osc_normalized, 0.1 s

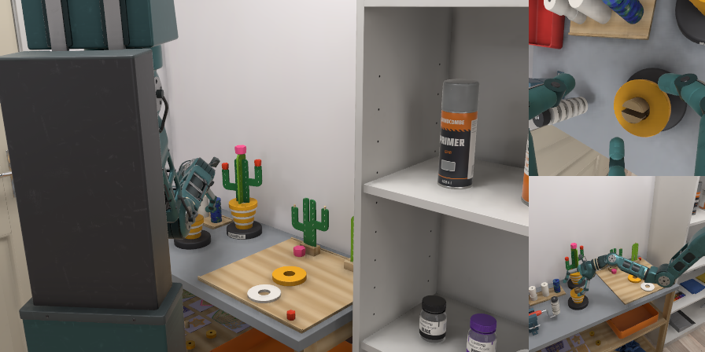R 683 71 121, 53 24 -81, -73 -36 -59, 95, tips 0 -56 152, 48 28 153, -48 28 153. Base. Camera -955 -389 724, 94 14 -30, 13 -99 -3

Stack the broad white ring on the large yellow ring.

[-0.096, -0.075, 0.029, -0.035, 0.032, -0.011, -0.30, 0.000, 0.000, 0.000, 0.000, 0.000, 0.000, 0.000, 0.000, 0.000, 0.000, 0.000, 0.000]
